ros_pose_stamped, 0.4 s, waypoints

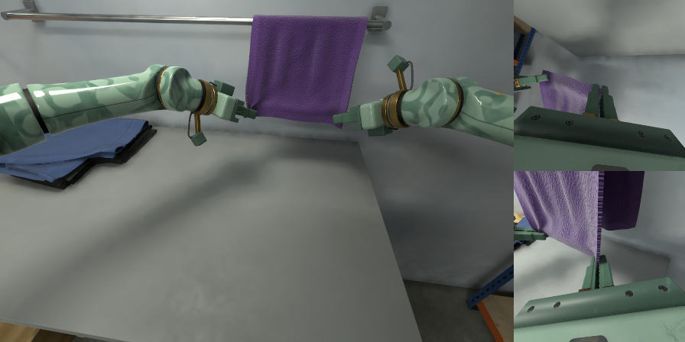R 749 -111 981, 62 60 -50, 66 -75 -9, 3. L 749 106 978, 62 -61 -50, 66 74 -9, 4. Base. Head 8 40. Camera 209 12 1252, 76 11 -64, 14 -99 0
right_pose: {position: {x: 0.7487, y: -0.1105, z: 0.9806}, orientation: {x: -0.817, y: -0.285, z: -0.455, w: 0.211}}
right_gripper: {position: 0.0031}
left_pose: {position: {x: 0.7491, y: 0.1063, z: 0.9784}, orientation: {x: 0.288, y: 0.817, z: -0.213, w: 0.452}}
left_gripper: {position: 0.0044}
base: {forward: 0.0000, left: 0.0000, turn_left: 0.000}
head: {pan: 0.141, tilt: 0.698}

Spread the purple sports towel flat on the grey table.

right_pose: {position: {x: 0.7489, y: -0.1106, z: 0.9808}, orientation: {x: -0.817, y: -0.285, z: -0.454, w: 0.211}}
right_gripper: {position: 0.0000}
left_pose: {position: {x: 0.7490, y: 0.1064, z: 0.9782}, orientation: {x: 0.288, y: 0.817, z: -0.214, w: 0.452}}
left_gripper: {position: 0.0000}
base: {forward: 0.0001, left: 0.0000, turn_left: 0.000}
